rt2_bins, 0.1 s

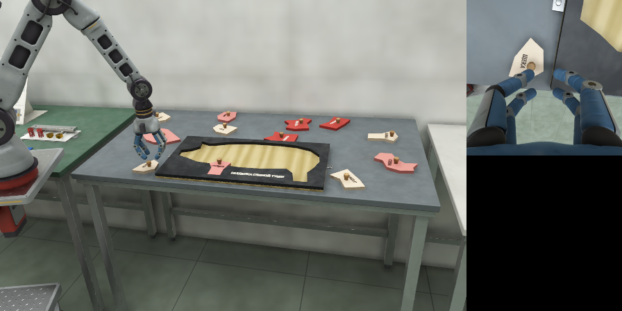R 703 155 77, 2 0 -100, 99 -17 2, 29, tips 18 -23 146, 18 23 146, -18 22 147, -18 -22 147. Base. Camera 978 -1224 739, 1 89 -45, 100 -5 -6

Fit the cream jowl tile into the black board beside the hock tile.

0 123 129 125 128 128 121 195 128 128 128 128 128 128 128 128 128 128 128 128 128 128 128
